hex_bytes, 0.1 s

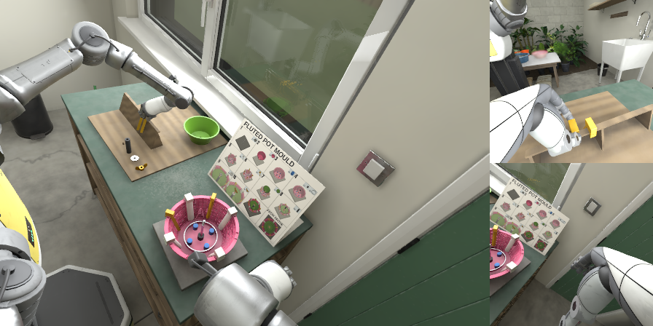R 136 534 171, 0 100 0, 79 0 62, 104, tips 9 -10 133, 25 112 135, 6 113 135, -11 113 131. L -276 741 951, -32 87 39, 77 0 64, 9, tips 16 -33 133, 16 -69 135, 7 -47 71, -11 -44 63. Base. Camera 867, 15 70 70, 98 -22 0

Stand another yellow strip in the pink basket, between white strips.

8008008008008008000008008008008008008008008008008008008008A38016ED7F37FF81AFFF8008008008008008008007F97F4800800800800800800
